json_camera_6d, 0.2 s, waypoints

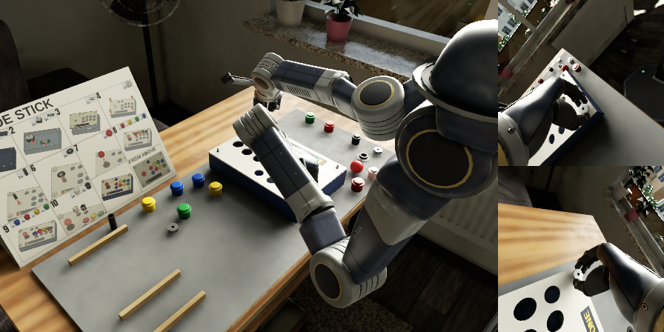R 33 -126 1181, -2 78 62, 4 -62 78, 17, tips 13 30 124, 24 63 125, 6 61 125, -10 43 56, -22 42 51. L 111 61 945, -2 79 62, -83 32 -45, 18, tips 16 -29 124, 24 -62 125, 6 -63 125, -11 -43 56, -22 -42 51. Base. Camera 715, 2 -78 -62
{"right": {"position": [0.033, -0.126, 1.181], "rotation": [-0.999, -0.043, 0.019, 0.041, -0.621, 0.783], "gripper": 0.017, "thumb": [0.013, 0.030, 0.124], "index": [0.024, 0.063, 0.125], "middle": [0.006, 0.061, 0.125], "ring": [-0.010, 0.043, 0.056], "little": [-0.022, 0.042, 0.051]}, "left": {"position": [0.111, 0.061, 0.945], "rotation": [0.550, 0.526, -0.649, -0.835, 0.323, -0.446], "gripper": 0.018, "thumb": [0.016, -0.029, 0.124], "index": [0.024, -0.062, 0.125], "middle": [0.006, -0.063, 0.125], "ring": [-0.011, -0.043, 0.056], "little": [-0.022, -0.042, 0.051]}, "base": [0.000, 0.000, 0.000]}

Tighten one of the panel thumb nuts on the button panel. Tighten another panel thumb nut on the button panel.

{"right": {"position": [0.032, -0.126, 1.181], "rotation": [-0.986, 0.085, -0.146, -0.167, -0.610, 0.774], "gripper": 0.021, "thumb": [0.014, 0.027, 0.124], "index": [0.024, 0.065, 0.125], "middle": [0.006, 0.064, 0.125], "ring": [-0.011, 0.043, 0.056], "little": [-0.022, 0.042, 0.051]}, "left": {"position": [0.111, 0.061, 0.946], "rotation": [0.712, 0.447, -0.542, -0.702, 0.426, -0.570], "gripper": 0.022, "thumb": [0.016, -0.027, 0.124], "index": [0.023, -0.064, 0.125], "middle": [0.006, -0.065, 0.125], "ring": [-0.011, -0.044, 0.055], "little": [-0.022, -0.042, 0.051]}, "base": [0.000, 0.000, 0.000]}
